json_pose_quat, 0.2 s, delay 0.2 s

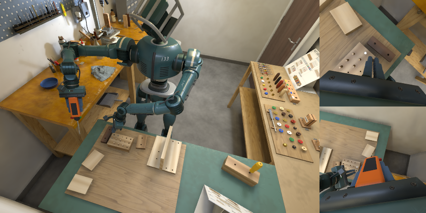R 494 -315 344, 44 13 -89, 43 -90 8, 42. L 419 -182 103, 22 -36 -91, -86 -50 -1, 6. Base. Camera 908 212 978, -66 -13 -74, -25 97 5
{"right": {"position": [0.494, -0.315, 0.344], "rotation": [0.013, -0.946, -0.223, -0.236], "gripper": 0.042}, "left": {"position": [0.419, -0.182, 0.103], "rotation": [0.103, 0.846, -0.488, 0.189], "gripper": 0.006}, "base": [0.000, 0.000, 0.000]}

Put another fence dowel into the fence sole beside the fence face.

{"right": {"position": [0.493, -0.314, 0.345], "rotation": [0.013, -0.946, -0.223, -0.237], "gripper": 0.032}, "left": {"position": [0.421, -0.154, 0.199], "rotation": [0.085, 0.825, -0.532, 0.169], "gripper": 0.000}}
